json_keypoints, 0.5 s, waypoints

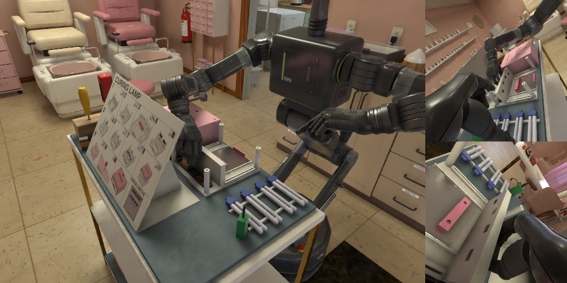R 582 -6 66, 20 1 -98, 4 100 2, 26, tips 14 25 124, 25 66 126, 6 66 126, -10 43 56, -22 42 51. L 388 298 203, 17 -39 -91, -36 83 -42, 65, tips 15 9 124, 15 -99 126, 6 -43 74, -10 -40 66, -22 -39 60. Base. Camera 979 608 577, -53 -66 -53, -79 62 2
{"right": {"points": [557.1, -7.8, 183.6, 580.7, -29.1, 65.7, 582.6, 16.5, 66.6], "thumb": [14.2, 25.3, 124.5], "index": [24.7, 65.6, 125.7], "middle": [6.2, 66.3, 125.8], "ring": [-9.7, 43.0, 55.7], "little": [-22.1, 41.9, 51.1]}, "left": {"points": [368.0, 344.1, 312.2, 373.0, 332.9, 185.6, 403.6, 262.6, 221.2], "thumb": [15.0, 8.6, 124.1], "index": [15.3, -98.7, 125.9], "middle": [6.1, -43.4, 73.8], "ring": [-10.2, -40.0, 65.9], "little": [-21.8, -38.7, 59.6]}, "base": [0.0, 0.0, 0.000]}

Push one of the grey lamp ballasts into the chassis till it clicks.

{"right": {"points": [557.0, -11.6, 217.5, 580.2, -38.5, 99.4, 583.2, 18.2, 100.8], "thumb": [15.2, 20.6, 124.3], "index": [24.2, 72.5, 125.2], "middle": [6.1, 72.1, 125.7], "ring": [-9.6, 40.7, 61.7], "little": [-21.5, 40.1, 55.3]}, "left": {"points": [368.4, 344.1, 311.9, 373.3, 332.9, 185.3, 403.8, 262.7, 220.9], "thumb": [15.1, 8.6, 124.2], "index": [15.3, -101.7, 124.6], "middle": [6.1, -43.9, 73.1], "ring": [-10.2, -39.9, 65.8], "little": [-21.5, -38.6, 59.7]}, "base": [0.0, 0.1, 0.000]}
